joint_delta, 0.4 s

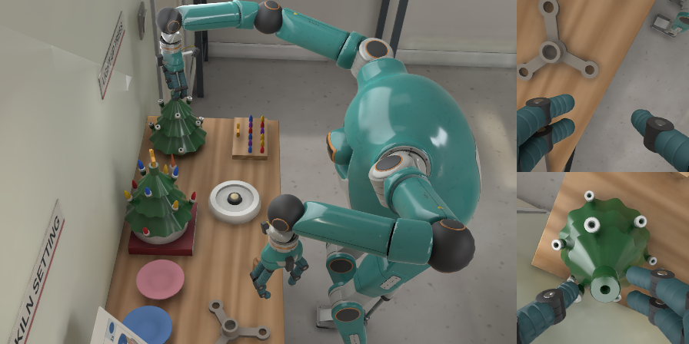R joints 113 50 -76 54 98 -98 -91, 634 -226 204, 0 -1 -100, -50 87 -1, 40, tips 0 -29 145, 12 28 147, -12 28 147. L joints 80 124 -58 120 -66 84 -135, 328 452 200, 0 0 -100, -91 -42 0, 48, tips 0 33 146, 12 -32 147, -12 -32 147. Torso joints 437. Base. Camera 402 1207 1282, -2 -71 -70, -100 -2 4

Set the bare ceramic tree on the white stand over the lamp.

R498506480511516521502501t500500500i500501500m500501500 L500500500500500500500500t500500500i500500500m500500500
